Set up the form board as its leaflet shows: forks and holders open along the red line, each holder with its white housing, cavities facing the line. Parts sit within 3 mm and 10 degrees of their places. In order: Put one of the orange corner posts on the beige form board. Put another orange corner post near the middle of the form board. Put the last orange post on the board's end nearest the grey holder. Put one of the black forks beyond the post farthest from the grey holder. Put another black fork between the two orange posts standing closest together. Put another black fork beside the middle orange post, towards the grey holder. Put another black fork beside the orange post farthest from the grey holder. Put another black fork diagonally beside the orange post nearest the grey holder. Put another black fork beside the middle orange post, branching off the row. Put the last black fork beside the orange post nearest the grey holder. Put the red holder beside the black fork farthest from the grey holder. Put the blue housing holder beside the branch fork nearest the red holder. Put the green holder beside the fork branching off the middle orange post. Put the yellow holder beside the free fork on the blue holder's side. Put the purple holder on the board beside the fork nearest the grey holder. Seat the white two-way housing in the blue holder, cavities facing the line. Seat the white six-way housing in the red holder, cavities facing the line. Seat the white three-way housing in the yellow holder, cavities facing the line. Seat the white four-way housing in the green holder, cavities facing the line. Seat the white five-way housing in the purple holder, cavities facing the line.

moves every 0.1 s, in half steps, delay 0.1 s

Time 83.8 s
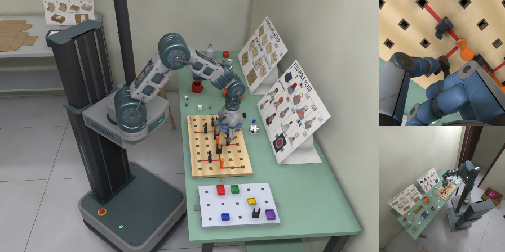C541 R548742509500600501492499600021t500481658i485500629m500521657r523500597e491633495

R499510502
R499514502
R501512503
hold
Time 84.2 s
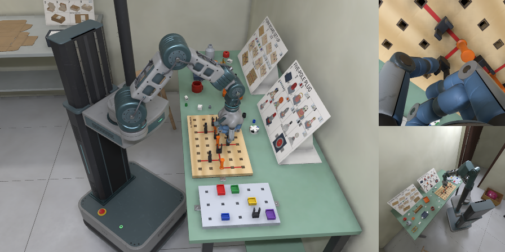C541 R548744509500600501492499600021t500481658i485500629m500521657r523500597e492633495

R500502500
hold
hold
hold
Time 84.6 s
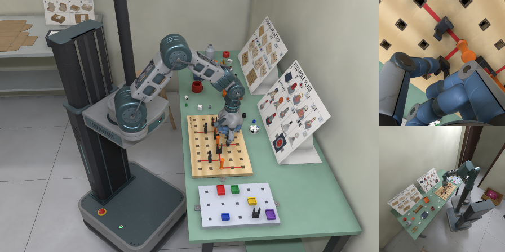C541 R548744509501600501492499600021t500482658i485500629m500521657r523500597e493634495

Rt500491498m500506499
hold
Rt500491497m500506499
Rt500494501m500505501
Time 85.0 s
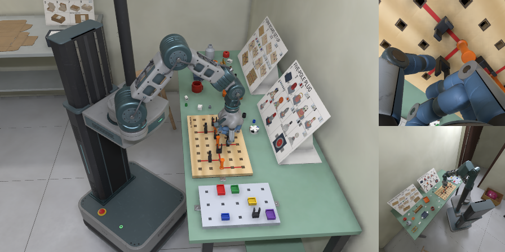C541 R548744509501600501492499600033t500474656i485500629m500526656r523500597e493634495

Rt500498502m500502502
hold
hold
Rt500501500
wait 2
R501476496
